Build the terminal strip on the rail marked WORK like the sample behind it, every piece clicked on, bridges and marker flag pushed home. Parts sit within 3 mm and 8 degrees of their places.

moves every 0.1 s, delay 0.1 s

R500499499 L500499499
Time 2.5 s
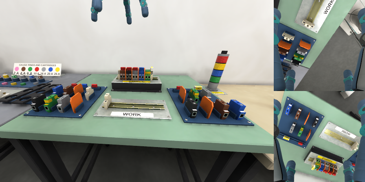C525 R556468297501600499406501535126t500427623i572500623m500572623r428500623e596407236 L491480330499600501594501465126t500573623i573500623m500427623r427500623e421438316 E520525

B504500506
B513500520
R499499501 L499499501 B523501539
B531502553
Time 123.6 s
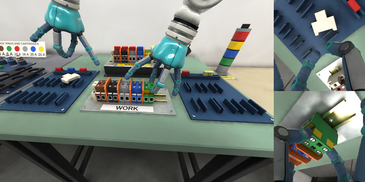C536 R514538313466594501494499400033t500478621i576500622m500524621r425500622e596461287 L449521333463593503507500600006t500510622i595500610m500491621r405500610e410440302 E507536

hold
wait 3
Rt500530480m500457466 Lt500501500m500499500
Rt500516493m500475488 L498499500500501499500t500509500m500491500
Rt500499500m500499500 L496501501500502498500t500511500m500489500
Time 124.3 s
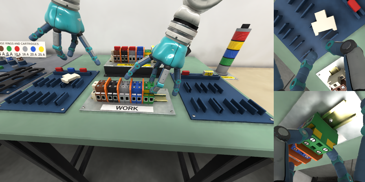C536 R514539313466594501494499400033t500478621i576500622m500524621r425500622e596461287 L449521333463593503507500600014t500514623i596500609m500486623r404500609e410440302 E507536

Rt500499500m500501500 L494503502500504497500
R500498499t500498500m500502500 L491505503499506495500
R500492499t500498500m500502500 L489506504499508493500
R502485501t500498500i501500499m500502500r499500499 L488507504498510492500
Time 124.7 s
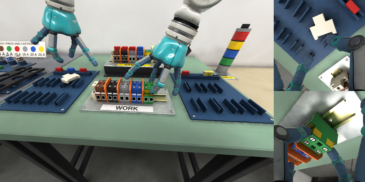C536 R514538313466594501494499400039t500475622i576500622m500527622r425500622e596460287 L445523334469595504514500599035t500524623i596500609m500476623r404500609e406441301 E507536

R511481508500498498500 L488507504498511491500
R523481518500496495500t500497500i510500495m500502500r491500495 L488508504497511490500
R531485526500495493500t500496501i512500493m500502500r485500492 L488508505497511490500
R536493530500494490500t500501502i518500488m500497501r481500488 L489508505497511491500
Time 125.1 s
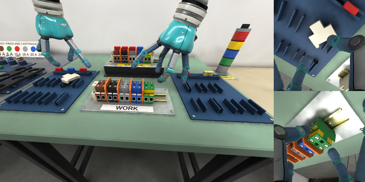C536 R521531319470596500498499400043t500472622i581500620m500529622r421500619e598457286 L441527336483599504531501595035t500524623i596500609m500476623r404500609e396445297 E507536

R538499532500492489500t500509502m500490501 L489509505496511492500
R537502532501491488500t500510501m500489501r492500494 L490509504496510493500
R537505531502492488500t500505498m500493498 L491508503497508494500
R537506531502492489500t500517492i498500502m500476488r502500502 L493508502498506495500
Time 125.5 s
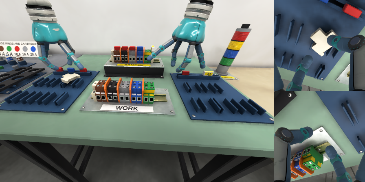C536 R538531333487599498509499400029t500479624i595500610m500521624r404500609e597457286 L437531339495600500545502589035t500524623i596500609m500476623r404500609e390449295 E507536

R534508528501494491500t500506498i501500500m500492497r501500500 L496506501
R529509524501495493500t500514494i497500502m500481491r502500502 L498503500499501499500
R520508516502497496500t500494504i501500499m500509506r498500498
R512506509501499498500t500493504i503500498 L500499499
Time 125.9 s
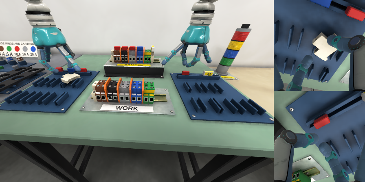C536 R552535345499600499518499402001t500491618i593500611m500506617r405500610e594460288 L435534339499600498549502587035t500524623i596500609m500476623r404500609e389451294 E507536

R505503503i503500497
Ri503500497r498500498
R500499499501500500500r498500498
R500498499m500501500 L500499499
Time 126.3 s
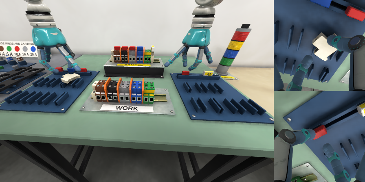C536 R554537347500600500519500402021t500482623i595500609m500517623r406500611e593462288 L435534339499600498549503587035t500524623i596500609m500476623r404500609e389451294 E507536

hold
hold
Rr498500498
L500502499501500500500
L500508498502500499500
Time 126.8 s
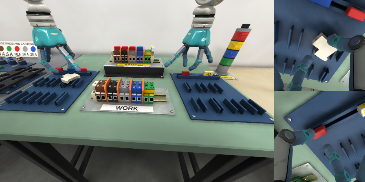C536 R554537347500600500519500402022t500482623i596500608m500517623r407500611e593462288 L435534340499600498549502587035t500524623i596500609m500476623r404500609e389451294 E507536

Rr498500498 L500512498502500499500
L499512499
Rr498500498 L500510499
Rr498500498 L500507499
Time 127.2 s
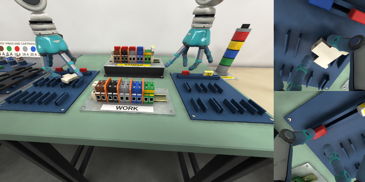C536 R554537347500600500519500402022t500482623i596500608m500517623r408500612e593462288 L435540339500600500549500587035t500524623i596500609m500476623r404500609e388454294 E507536

Rr498500498 L500503499
Rr498500498
hold
Lt500496500m500505500
Rr496500497
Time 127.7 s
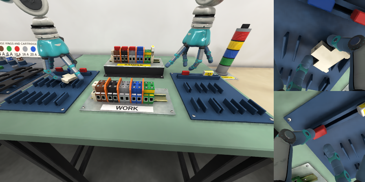C536 R554537347500600500519500402022t500482623i596500608m500517623r410500614e593462288 L435541339500600500549500587035t500524623i596500609m500476623r404500609e389455295 E507536

Lt500496500m500505500
Lt500496500m500505500
Rr497500497 Lt500496500
Rr497500497 Lt500492497i499500501m500512495r501500501
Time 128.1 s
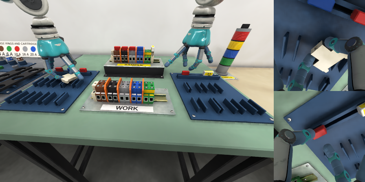C536 R554537347500600500519500402022t500482623i596500608m500517623r407500611e593462288 L435541339500600500549500587024t500519623i596500609m500482623r404500609e389455295 E507536

Rr497500497 Lt500498500i500500499m500502499r500500499
Rr498500498 Lt500495498i499500501m500509496r501500500
Lt500489495i497500503m500517492r503500502
Lt500486492i495500504m500521488r504500504
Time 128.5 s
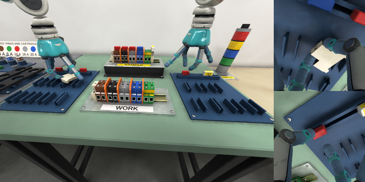C536 R554537347500600500519500402022t500482623i596500608m500517623r408500612e593462288 L435541339500600500549500587020t500517623i594500610m500484623r408500612e389455295 E507536

Rr498500498 Lt500488493i494500505m500518490r505500504
Rr498500498 Lt500489495i494500504m500516492r504500503
Rr498500498 Lt500490495i495500504m500515492r504500503
Lt500489495i495500503m500516492
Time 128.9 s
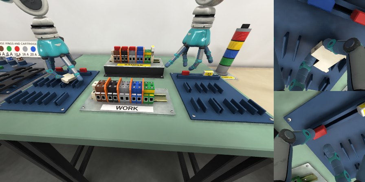C536 R554537347500600500519500402022t500482623i596500608m500517623r409500613e593462288 L435541339500600500549500587019t500517622i588500615m500485623r412500615e389455295 E507536

Li494500504m500515492r502500502
Rr496500497 L500496500t500489495i496500502
L500492500t500490495i496500502m500515493
L500487499m500514493r501500501
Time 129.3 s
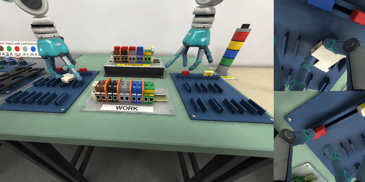C536 R554537347500600500519500402022t500482623i596500608m500517623r409500613e593462288 L435541339500600500549500587019t500517623i583500619m500485623r415500618e389455295 E507536

Rr497500497 L500484499i496500502r502500501
Rr497500497 L500485499t500491496i496500502
Rr497500497 L500487499i496500502m500513494r501500500
Rr498500498 L500491499i497500501r502500501
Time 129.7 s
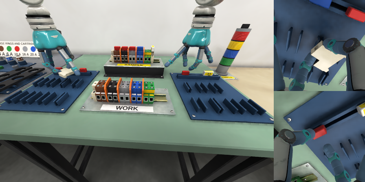C536 R554537347500600500519500402022t500482623i596500608m500517623r407500612e593462288 L435535339500600500549500587019t500517623i579500621m500484623r417500619e388452294 E507536

Li497500501r503500502
Lm500512494r504500502
Rr498500498 Lt500492496
Rr498500498 Lm500511495r501500500
Rr498500498 L503495496500499500500r502500501e502494500
